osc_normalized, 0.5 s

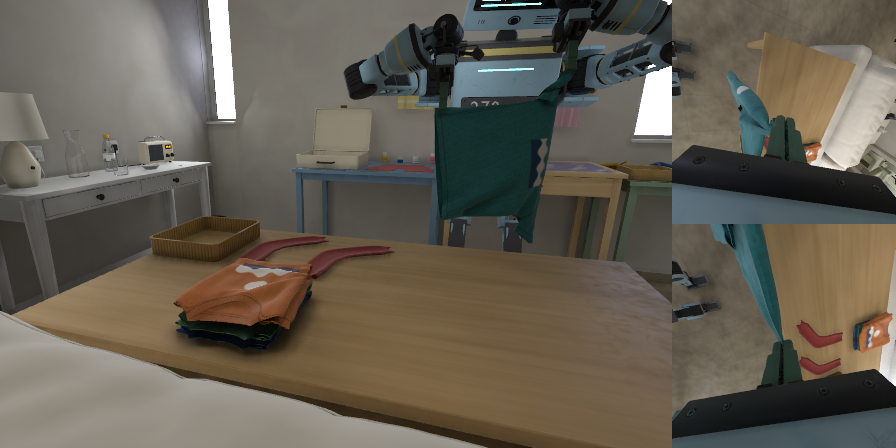R 430 -180 383, 27 0 -96, 96 0 27, 2. L 427 123 474, 41 -1 -91, 91 0 41, 2. Base. Camera 1579 -133 354, -92 -29 -27, -30 95 0

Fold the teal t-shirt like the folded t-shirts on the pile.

[0.006, 0.002, -0.015, 0.000, 0.007, 0.001, 0.94, 0.002, 0.001, -0.010, 0.011, 0.010, -0.001, 0.96, 0.000, 0.000, 0.000]
